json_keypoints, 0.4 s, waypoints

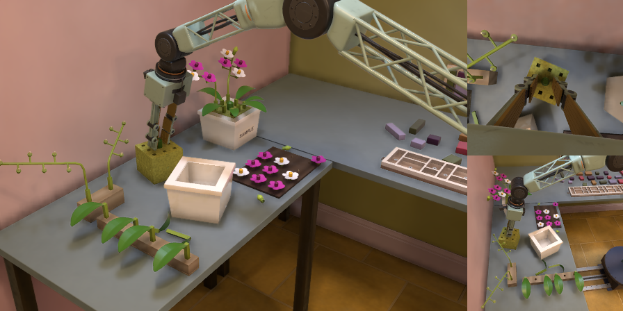R 1165 -38 119, 26 -1 -97, -4 -100 0, 42. Camera 65 1077 921, 51 -71 -49, -81 -59 1
{"arm": {"points": [1133.5, -37.4, 234.9, 1166.2, -7.3, 119.2, 1163.7, -69.6, 119.1]}}

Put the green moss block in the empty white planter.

{"arm": {"points": [1133.3, -37.7, 235.7, 1165.3, -27.3, 119.9, 1164.6, -49.6, 119.9]}}
